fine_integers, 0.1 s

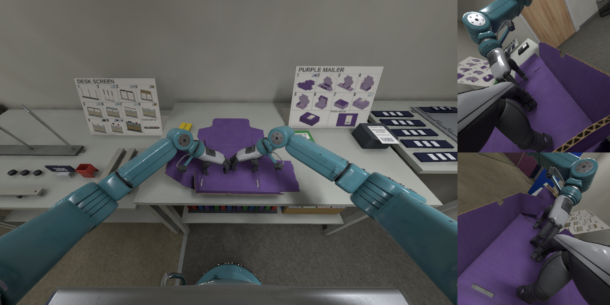R 514 -66 20, 0 0 -100, 19 98 0, 61, tips 15 10 124, 21 85 125, 4 88 126. L 502 52 17, 0 0 -100, -15 99 0, 60, tips 16 -8 124, 22 -83 125, 4 -83 125. Base. Head 0 50. Camera 149 0 559, 65 0 -76, 0 -100 0
51357,-6563,1953,2926,31232,-44,6116,1513,1026,12387,2081,8469,12531,424,8817,12603,50179,5243,1675,2384,-31307,75,5989,1606,-793,12403,2157,-8275,12503,419,-8289,12469,0,0,0,10,8723

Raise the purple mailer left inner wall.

50961,-7936,4042,2930,31303,-26,6359,1514,927,12487,2136,8428,12551,478,9097,12635,50132,5469,-21,2449,-31254,-83,6285,1453,-1066,12422,2036,-8878,12505,317,-8947,12586,6,-4,-2,37,8727
